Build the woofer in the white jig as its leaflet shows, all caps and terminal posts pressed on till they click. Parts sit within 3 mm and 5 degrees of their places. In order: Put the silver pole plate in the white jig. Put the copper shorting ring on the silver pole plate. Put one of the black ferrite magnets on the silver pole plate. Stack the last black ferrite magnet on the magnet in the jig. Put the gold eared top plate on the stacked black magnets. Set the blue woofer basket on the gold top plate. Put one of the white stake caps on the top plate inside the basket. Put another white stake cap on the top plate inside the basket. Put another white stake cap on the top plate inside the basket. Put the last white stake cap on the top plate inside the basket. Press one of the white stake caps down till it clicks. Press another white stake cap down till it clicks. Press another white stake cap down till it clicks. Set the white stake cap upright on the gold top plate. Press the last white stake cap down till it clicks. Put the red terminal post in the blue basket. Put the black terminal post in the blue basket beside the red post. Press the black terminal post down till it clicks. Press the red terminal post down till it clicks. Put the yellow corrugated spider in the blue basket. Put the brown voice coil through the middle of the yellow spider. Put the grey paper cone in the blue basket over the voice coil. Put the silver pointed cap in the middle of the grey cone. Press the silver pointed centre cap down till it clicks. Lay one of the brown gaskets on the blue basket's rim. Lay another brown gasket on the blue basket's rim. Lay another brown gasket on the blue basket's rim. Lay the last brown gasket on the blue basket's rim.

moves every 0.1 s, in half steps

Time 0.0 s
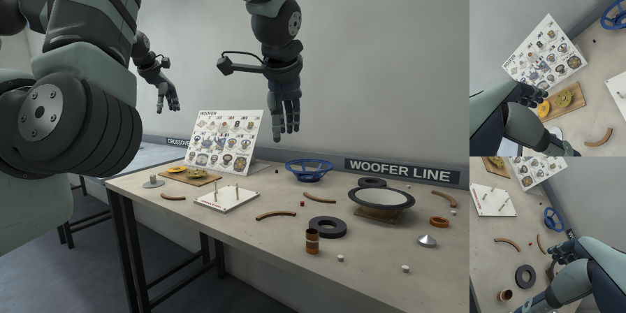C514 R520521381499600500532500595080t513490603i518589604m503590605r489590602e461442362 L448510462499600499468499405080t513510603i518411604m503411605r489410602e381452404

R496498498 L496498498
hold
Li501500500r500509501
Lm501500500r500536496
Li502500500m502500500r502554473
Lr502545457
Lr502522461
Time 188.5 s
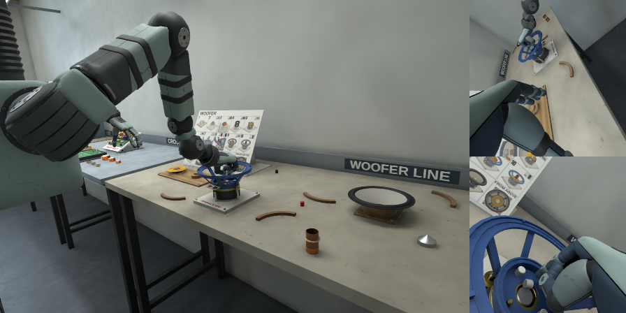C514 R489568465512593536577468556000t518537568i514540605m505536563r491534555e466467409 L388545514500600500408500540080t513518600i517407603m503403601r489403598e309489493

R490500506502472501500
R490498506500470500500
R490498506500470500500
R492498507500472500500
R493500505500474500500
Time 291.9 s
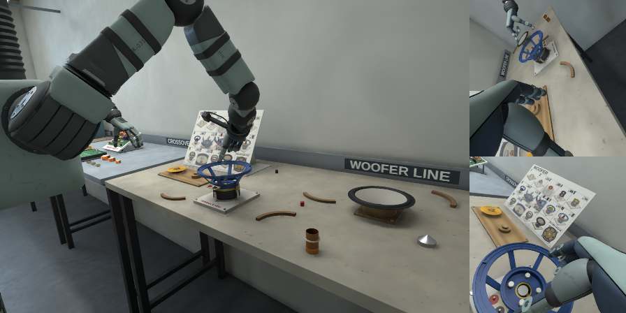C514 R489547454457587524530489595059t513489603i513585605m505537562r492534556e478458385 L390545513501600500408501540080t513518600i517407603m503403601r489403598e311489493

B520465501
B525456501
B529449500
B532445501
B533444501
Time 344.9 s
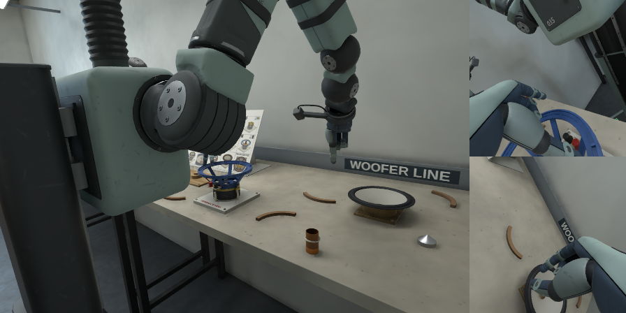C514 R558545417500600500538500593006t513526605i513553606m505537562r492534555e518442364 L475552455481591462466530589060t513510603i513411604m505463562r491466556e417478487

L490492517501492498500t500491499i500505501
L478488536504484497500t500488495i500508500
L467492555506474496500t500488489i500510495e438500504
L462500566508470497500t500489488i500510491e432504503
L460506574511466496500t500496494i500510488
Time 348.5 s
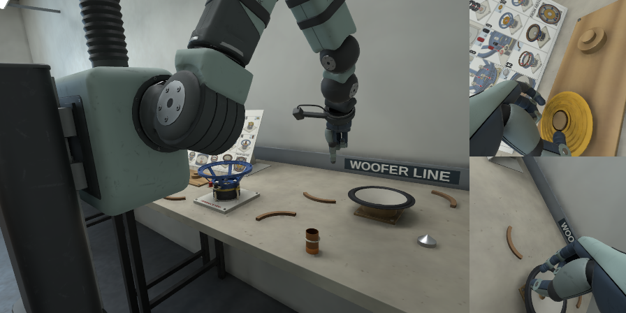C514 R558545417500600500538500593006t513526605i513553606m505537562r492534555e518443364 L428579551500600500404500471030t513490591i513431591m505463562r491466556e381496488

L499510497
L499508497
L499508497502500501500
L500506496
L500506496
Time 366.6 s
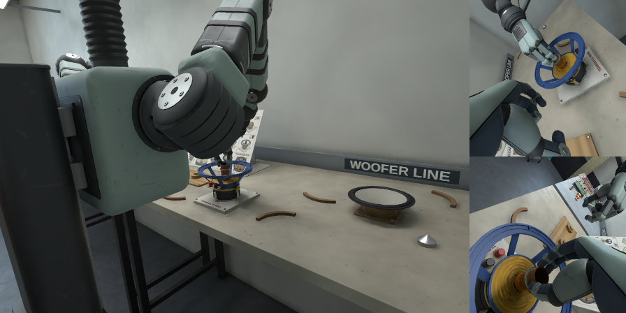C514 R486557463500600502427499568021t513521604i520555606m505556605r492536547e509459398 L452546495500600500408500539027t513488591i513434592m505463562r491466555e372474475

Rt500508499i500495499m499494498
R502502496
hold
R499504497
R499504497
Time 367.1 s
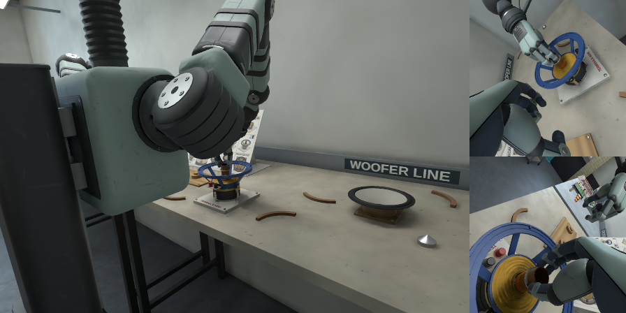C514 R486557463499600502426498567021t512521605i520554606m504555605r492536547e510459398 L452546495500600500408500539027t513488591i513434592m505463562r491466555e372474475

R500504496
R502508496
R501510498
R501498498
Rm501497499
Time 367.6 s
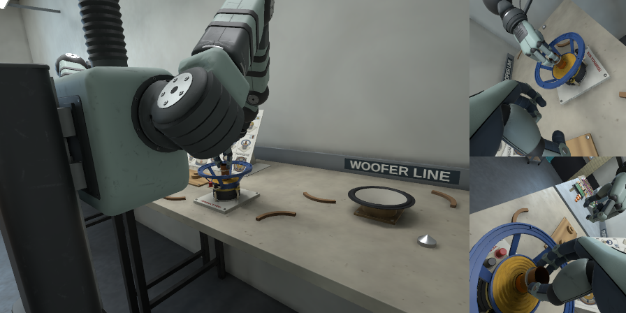C514 R486558462499600502426498567021t513520605i520554606m504554605r492536547e510460399 L452546494500600500408500539027t513488591i513434592m505463562r491466555e373474475

hold
hold
hold
hold
R502496496
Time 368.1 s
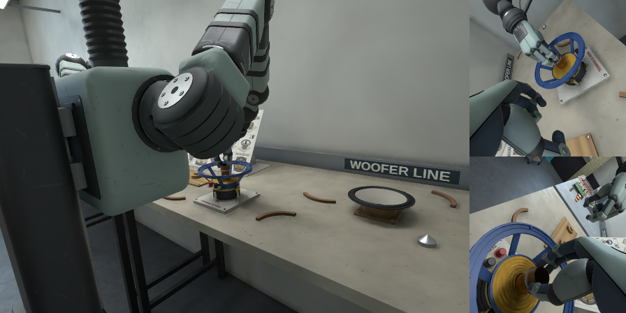C514 R486558462499600502426498567021t512520605i520554606m505555605r492536547e510460398 L452546495500600500408500539027t513488591i513434592m505463562r491466555e372474475

R502494496t501510498
hold
hold
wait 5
R501498498499500502500
R501498498497500501500
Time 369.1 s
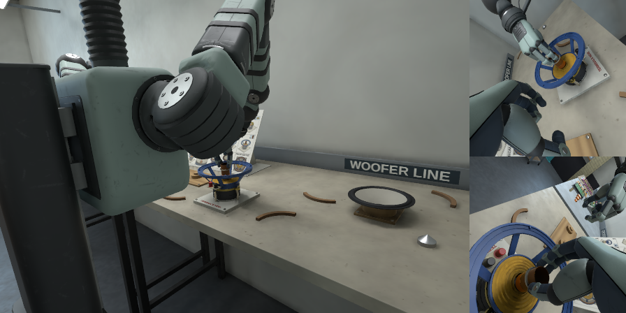C514 R486557462499600502426498567021t512521605i521554606m505555605r492536547e510459398 L452546495500600500408500539027t513488591i513434592m505463562r491466555e372474475

hold
hold
R498498499
R498500499499500502500
hold
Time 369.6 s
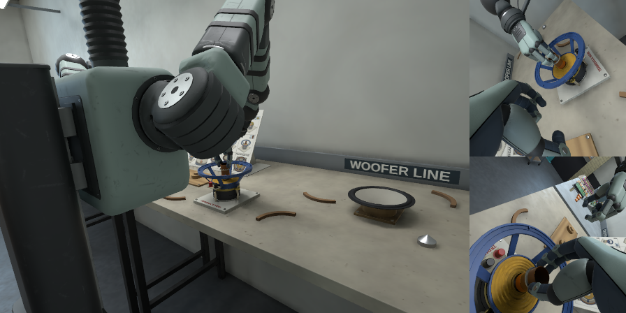C514 R486557463498600501426498567021t512521605i521554606m505555605r492536547e510460398 L452546495500600500408500539027t513488591i513434592m505463562r491466555e372474475

hold
R502498496498500499500
hold
R499498497t502510498
R499498497499500502500
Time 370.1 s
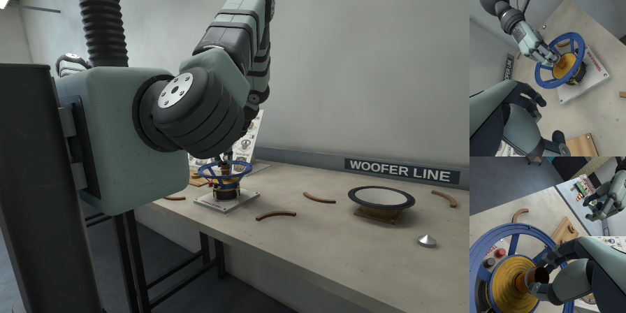C514 R486557463498600499426499567021t513521605i521554606m505555605r492536547e510460399 L452546495500600500408500539027t513488591i513434592m505463562r491466555e372474475

hold
R501500498
R501500498498500499500
hold
R499498497499500502500
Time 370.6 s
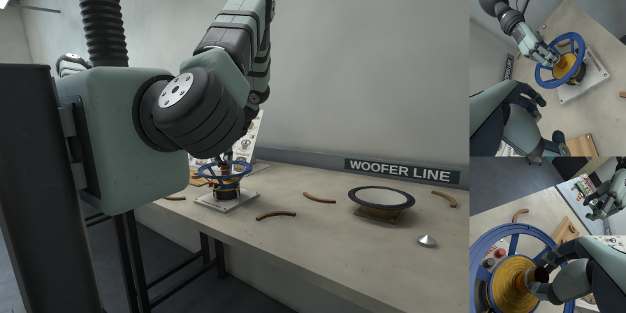C514 R486557463498600498426500568021t513521605i521554606m505555605r492536547e511460399 L452546495500600500408500539027t513488591i513434592m505463562r491466555e372474475

R499498497499500502500
R499500497
hold
R499502497
R501504498
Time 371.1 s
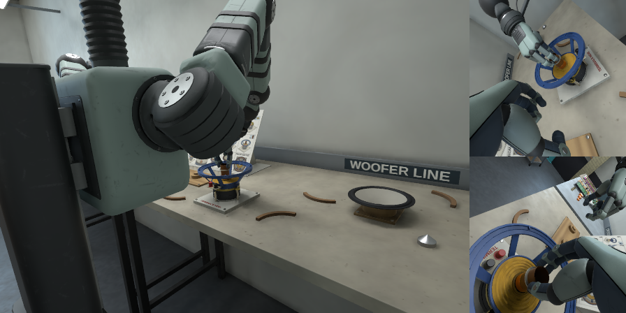C514 R486558463497600497426500568021t513521605i521554606m505555605r492536547e511461399 L452546495500600500408500539027t513488591i513434592m505463562r491466555e372474475

R501504498
R499504497
R499506497
R501500498
hold
hold
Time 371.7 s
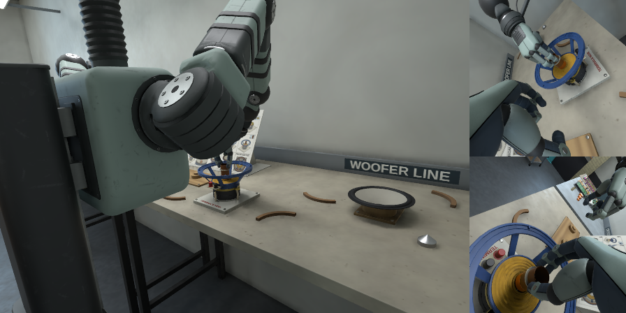C514 R486558463497600497426500567021t514521605i521554606m505555605r492536547e511461399 L452546495500600500408500539027t513488591i513434592m505463562r491466555e372474475

hold
R500500496
hold
hold
R502498496
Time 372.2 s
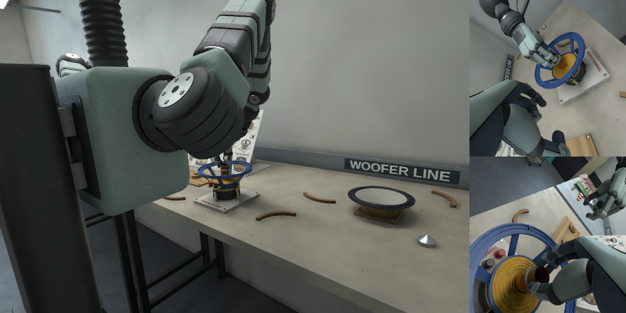C514 R486558463497600497426500568021t514521605i521554606m505555605r492536547e511461399 L452546495500600500408500539027t513488591i513434592m505463562r491466555e372474475

R502496496
R499494497
R499496497
hold
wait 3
R501498498499502502500
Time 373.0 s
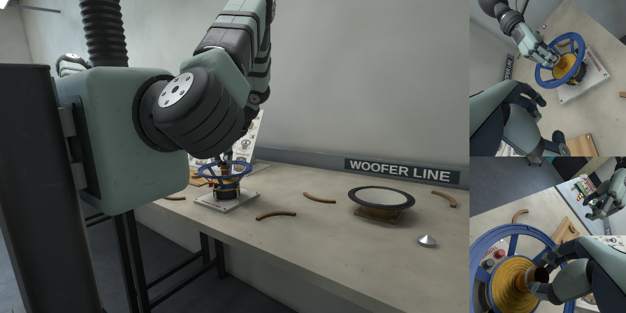C514 R486557463497600497426500568021t514521605i521554606m505555605r492536547e511461399 L452546495500600500408500539027t513488591i513434592m505463562r491466555e372474475

hold
Rt500510498
R500500496
R500500496499500502500
hold
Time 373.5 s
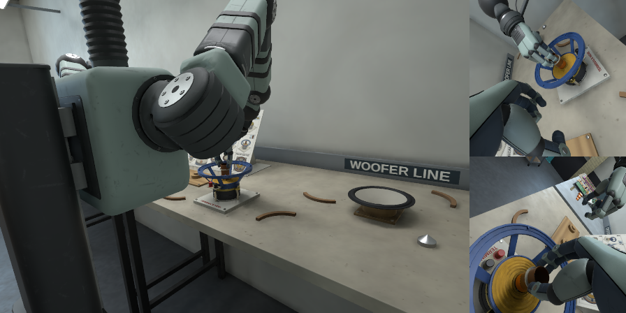C514 R486557463496600497427499568021t513521605i521554606m505555605r492536547e512461399 L452546495500600500408500539027t513488591i513434592m505463562r491466555e372474475

R501500498
R501502498
hold
R500502496
R500504496
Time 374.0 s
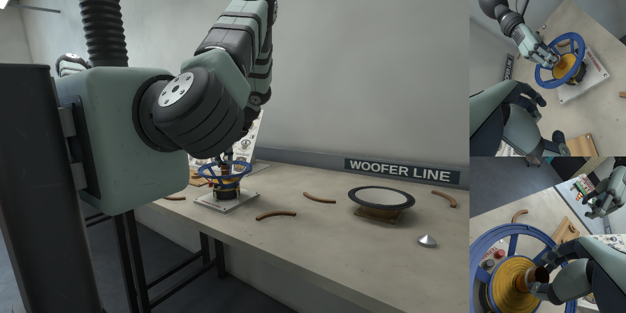C514 R486558463496600496427499568021t513521605i521554606m505555605r492536547e512461399 L452546495500600500408500539027t513488591i513434592m505463562r491466555e372474475

R499506497
R499508497
R501498498
hold
hold
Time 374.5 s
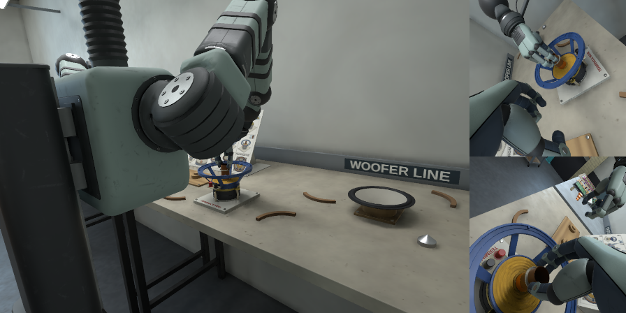C514 R486558463496600496427499568021t513521605i521554606m505555605r492536547e512462399 L452546495500600500408500539027t513488591i513434592m505463562r491466555e373474475

hold
R500498496
hold
hold
R501498498502500501500
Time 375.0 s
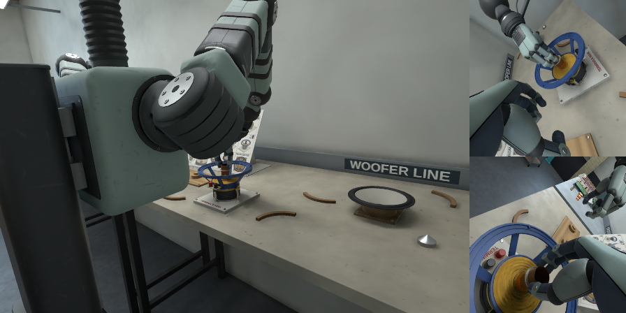C514 R486558463496600496427499568021t513521605i521554606m505555605r492536547e512461399 L452546495500600500408500539027t513488591i513434592m505463562r491466555e372474475

hold
R500500496502498501500
hold
R500500496
R499502497
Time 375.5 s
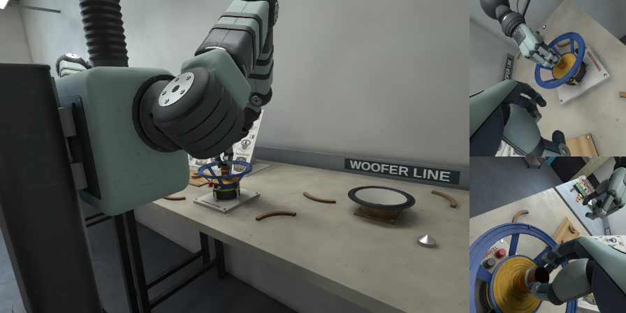C514 R486558463495600497426498567021t513521605i521554606m505555605r492536547e512462399 L452546495500600500408500539027t513488591i513434592m505463562r491466555e372474475

R499504497
R499504497
R500506496
R500508496
R498508495
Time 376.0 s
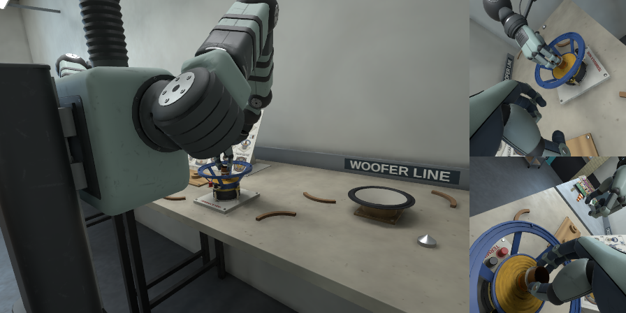C514 R486560463495600497426498567021t513521605i521554606m505555605r492536547e512463400 L452546495500600500408500539027t513488591i513434592m505463562r491466555e372474475

R497508496
R497508496
R499506497
R499504497
R499504497
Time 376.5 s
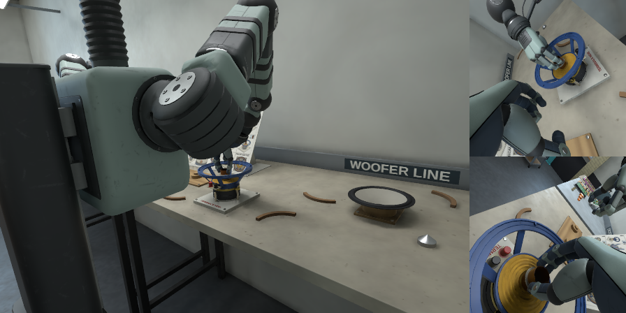C514 R486562463495600497426498567021t513521605i521554606m505555605r492536547e512464401 L452546495500600500408500539027t513488591i513434592m505463562r491466555e372474475

R499504497
R500504496
R500504496
hold
R499502497
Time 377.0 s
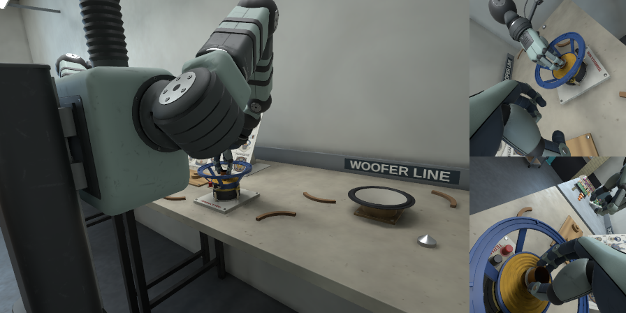C514 R486563463495600497426498568021t513521605i521554606m505555605r492536547e513464401 L452546495500600500408500539027t513488591i513434592m505463562r491466555e372474475

R499504497
R499506497
R499508497
R500510496
R499498497
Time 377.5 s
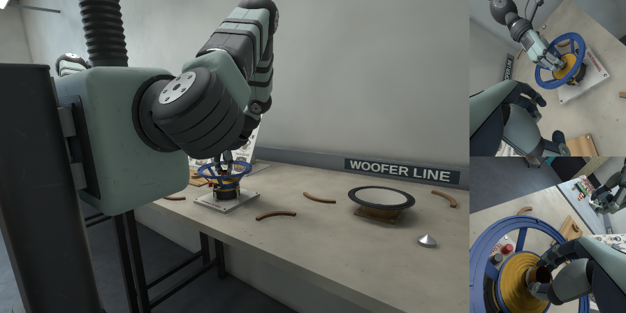C514 R486564463495600498426498568021t513521605i520554606m505555605r492536547e513465402 L452546494500600500408500539027t513488591i513434592m505463562r491466555e372474475

hold
hold
hold
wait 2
R500496496
R500494496
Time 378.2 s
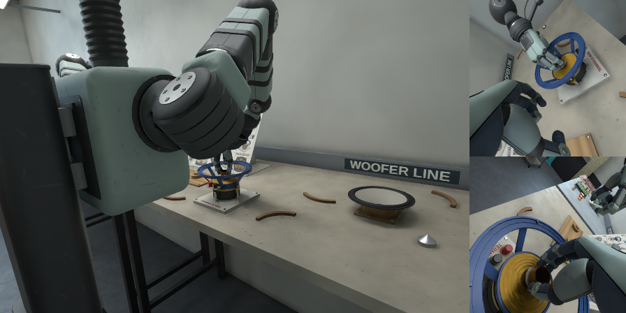C514 R486563463495600497426498567021t513521605i521554606m505555605r492536547e512465402 L452546495500600500408500539027t513488591i513434592m505463562r491466555e372474475

hold
hold
hold
hold
R499498497501500498500
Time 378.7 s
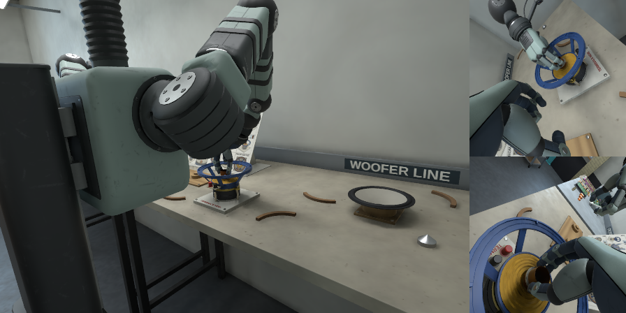C514 R486563463495600497426498567021t513521605i521554606m505555605r492536547e512464401 L452546495500600500408500539027t513488591i513434592m505463562r491466555e372474475

hold
hold
R499500497503500499500
Rt502510497m500497499
R499500497
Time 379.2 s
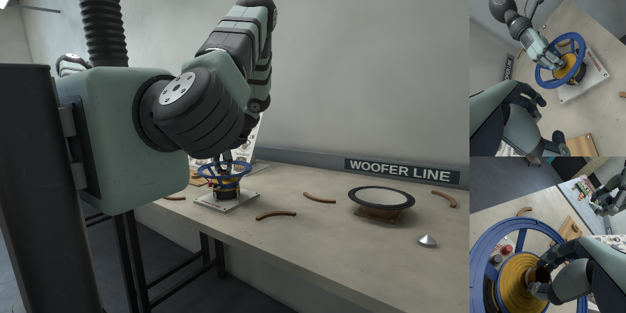C514 R485563463496600498426498567021t513521605i521554606m505556605r492536547e512464401 L452546495500600500408500539027t513488591i513434592m505463562r491466555e372474475

R499500497
R499502497
R499504497
R501504498
R499506497
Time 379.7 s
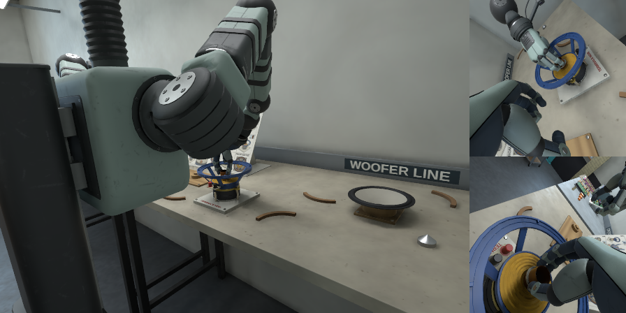C514 R485563463496600499426498567021t514521604i521554606m505556605r492536547e512464402 L452546494500600500408500539027t513488591i513434592m505463562r491466555e372474475

R500508496
R500510496e509510504
R499498497e500502500
hold
hold
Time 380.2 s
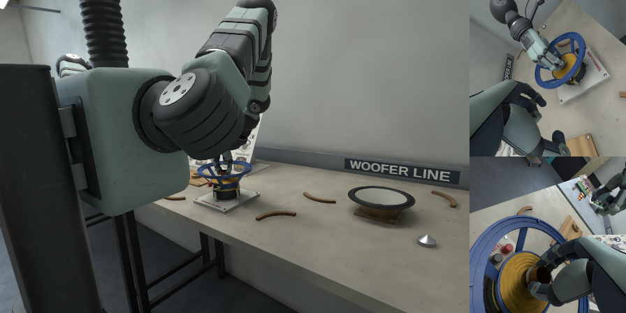C514 R485564463496600498426498567021t514521604i521554606m505556605r492536547e512465402 L452546495500600500408500539027t513488591i513434592m505463562r491466555e372474475

hold
hold
hold
R500496496
R500494496
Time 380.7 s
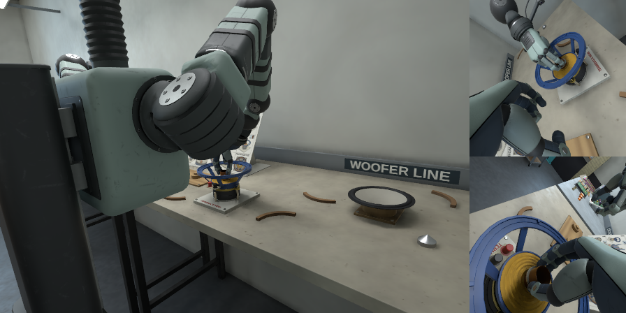C514 R485563463496600498426498567021t514521604i521554606m505556605r492536547e512464402 L452546495500600500408500539027t513488591i513434592m505463562r491466555e372474475

Rt500509498
R501496498
hold
hold
hold
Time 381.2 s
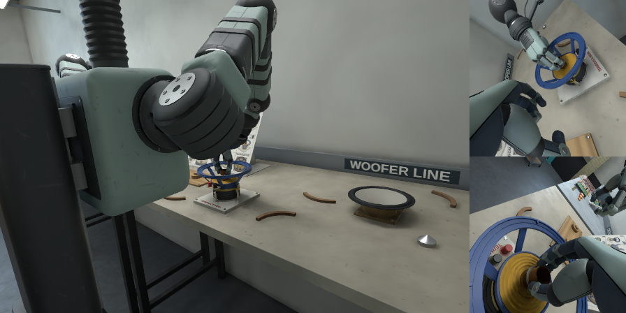C514 R485563463496600499426498567021t513521604i521554606m505556605r492536547e512464401 L452546495500600500408500539027t513488591i513434592m505463562r491466555e372474475

hold
R499500497501502498500
hold
hold
R498498495501500498500
Re507502499
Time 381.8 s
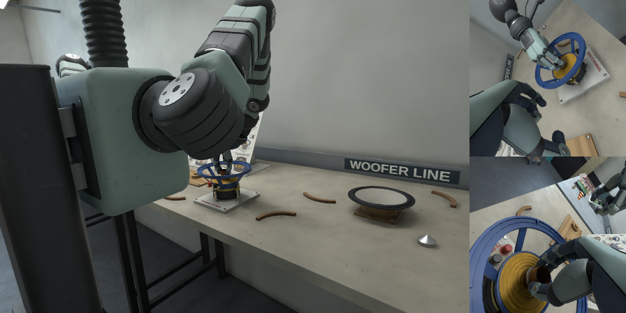C514 R485563463497600499427499568021t513521604i521554606m505556605r492536547e511464401 L452546495500600500408500539027t513488591i513434592m505463562r491466555e372474475

R499500497
R499500497503500499500e514506498
R499500497
hold
R499500497
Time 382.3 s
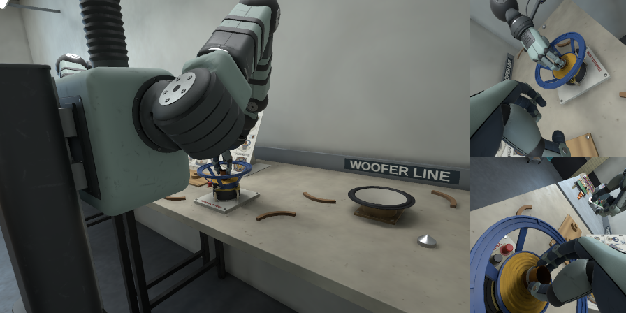C514 R485563463498600500427499568021t513521604i521554606m505556605r492536547e513464401 L452546495500600500408500539027t513488591i513434592m505463562r491466555e372474475

R499502497
R499502497
R499504497
R499506497
R499508497
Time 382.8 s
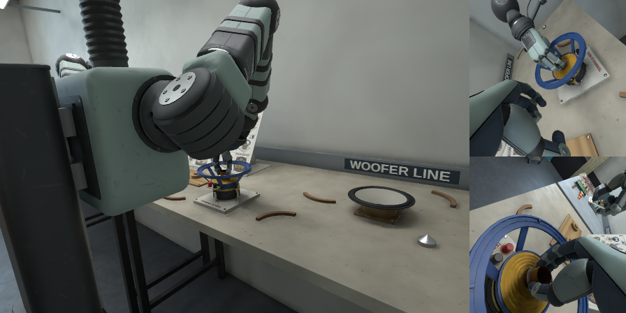C514 R485564463498600500427498568021t513521604i520554606m505556605r492536547e513464401 L452546494500600500408500539027t513488591i513434592m505463562r491466555e372474475

R499510497
R499498497
hold
hold
hold
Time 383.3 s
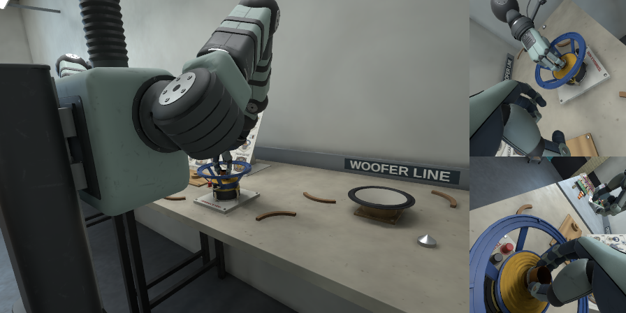C514 R485564463498600500427499568021t513521604i520554606m505556605r492536547e513464401 L452546495500600500408500539027t513488591i513434592m505463562r491466555e372474475

hold
hold
R500498496
R500494496
hold
hold
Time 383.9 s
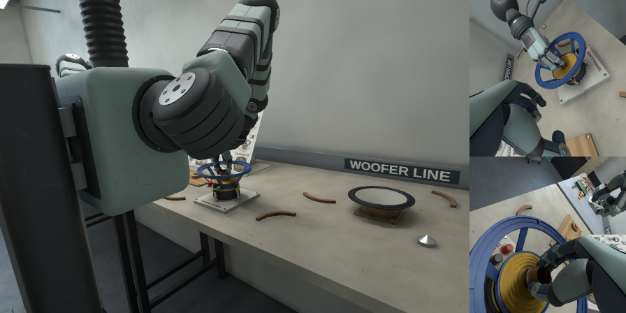C514 R485563463498600500427499568021t513521604i520554606m505556605r492536547e513464401 L452546495500600500408500539027t513488591i513434592m505463562r491466555e372474475

hold
hold
R499498497501500498500
hold
R498500495499500497500
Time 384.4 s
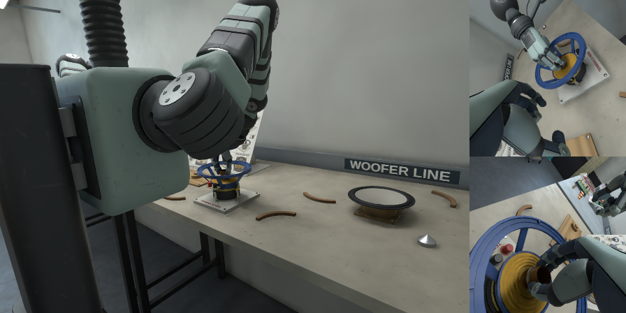C514 R485563463499600500427499568021t513521604i520554606m505556605r492536547e513463401 L452546495500600500408500539027t513488591i513434592m505463562r491466555e372474475

hold
R500502496
hold
R500504496
R499504497
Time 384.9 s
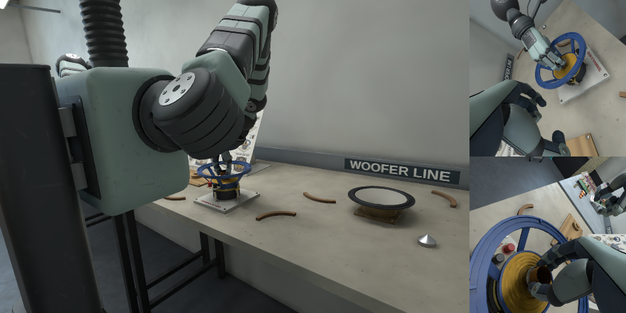C514 R485564462500600500427500568021t513521604i520554606m505556605r492536547e512464401 L452546495500600500408500539027t513488591i513434592m505463562r491466555e372474475

R499506497
R499506497
R500506496
R502506496
R499506497
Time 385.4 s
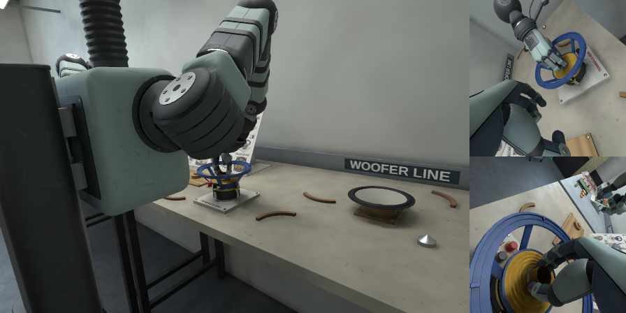C514 R485566462500600500427500568021t513521604i520554606m505556605r492536547e512465402 L452546495500600500408500539027t513488591i513434592m505463562r491466555e372474475

R499504497
hold
hold
R502502496498500504500t501511498i499494498m500495499
R504502497497500505500
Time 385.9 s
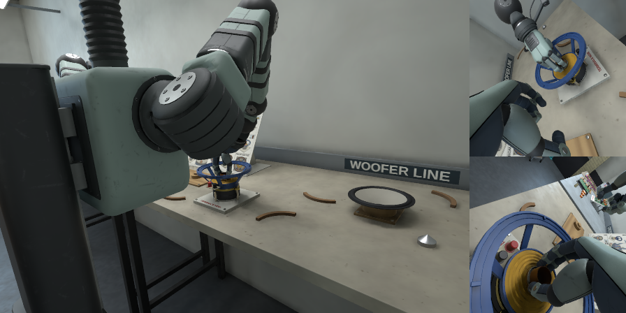C514 R485566462499600500427500568021t513521604i520553605m505556605r492536547e513465402 L452546495500600500408500539027t513488591i513434592m505463562r491466555e372474475

R504502497497500505500t501512498
R504502497499500506500
hold
R502502496499500502500t501509498i499496499m500496499
Rt500503500i500498500m500499500
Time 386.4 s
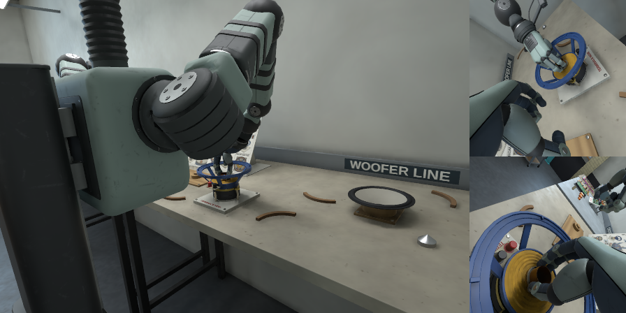C514 R485566463495600499427497568020t513521605i521553605m505556605r492536547e515467402 L452546495500600500408500539027t513488591i513434592m505463562r491466555e372474475

Rt500499500i500500499m500500499
Ri500501500m500501500
Rt500499500m500501500
R502500496i500501500m500502500
Rt500497500i500503500m500504501
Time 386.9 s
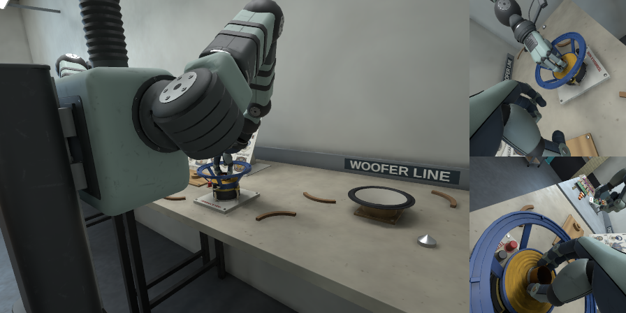C514 R485566462495600498427497568024t513519605i521555605m505557605r492536547e515467402 L452546495500600500408500539027t513488591i513434592m505463562r491466555e372474475

Rt500493500i500508500m500508501r500499503
Rt500492499i499509500m500508500r500498505
Rt500496500m500505500r500498507
Rt500500499
Rt500502500r500500504
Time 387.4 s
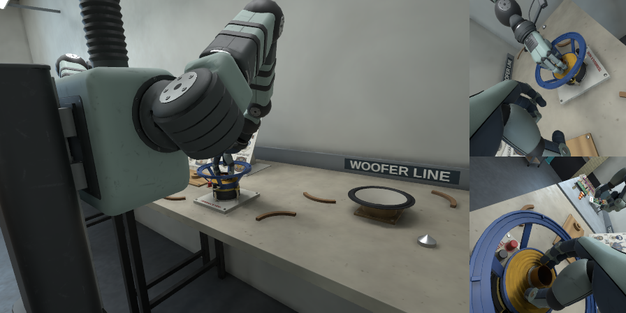C514 R486566462495600498427498568038t513514604i520564605m505565605r492534554e515467402 L452546495500600500408500539027t513488591i513434592m505463562r491466555e372474475

hold
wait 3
R500496496
R500486496
R499472497
R499458497
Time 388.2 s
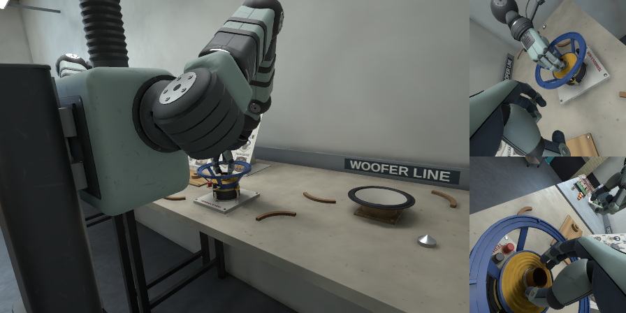C514 R486563462495600498427498568038t513514604i520564605m505565605r492534555e515465401 L452546495500600500408500539027t513488591i513434592m505463562r491466555e372474475

R499448497
R500446496
R500454496
R499472497
hold
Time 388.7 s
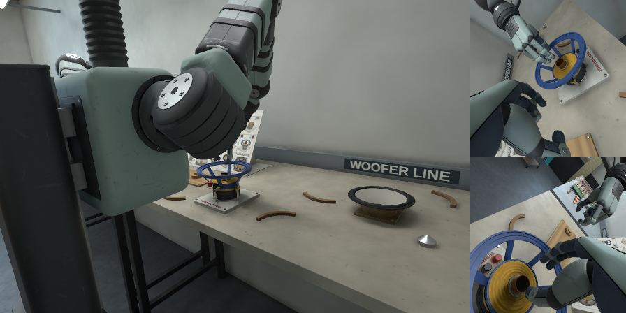C514 R485552462495600498427498568038t513514604i520564605m505565605r492534555e513458396 L452546494500600500408500539027t513488591i513434592m505463562r491466555e372474475

hold
hold
hold
Rt500497501i500504501m500496498
Rt500490501i498512501m499483489
Rt500482500i495519500m499476476
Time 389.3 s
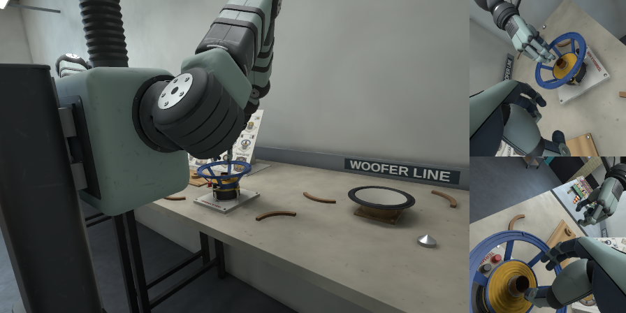C514 R485552462495600498427498568040t513511605i520569606m505559602r492534555e513458396 L452546495500600500408500539027t513488591i513434592m505463562r491466555e372474475

Rt500479498i495520498m500477465
Rt500484498i495513497m501488469
Rm501495481
Rm500499493
Rm500500497
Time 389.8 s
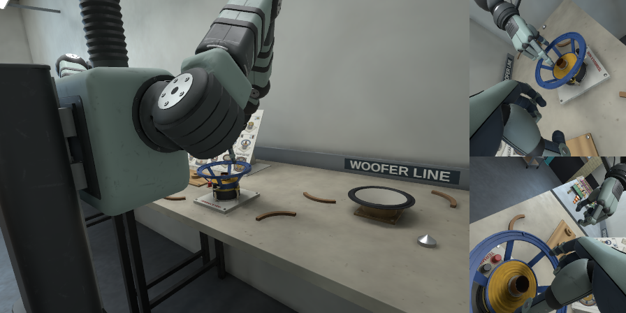C514 R485552462495600498427498568060t513490603i513589604m505537563r492534555e513458396 L452546495500600500408500539027t513488591i513434592m505463562r491466555e372474475

hold
Rm500500499
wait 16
R511492492498510499500t500501501i500493502
R520484485497520496500t500504501i500490502
R530484479495528496500t500508501i500487501
R534488476494532495500t500510501i500488500
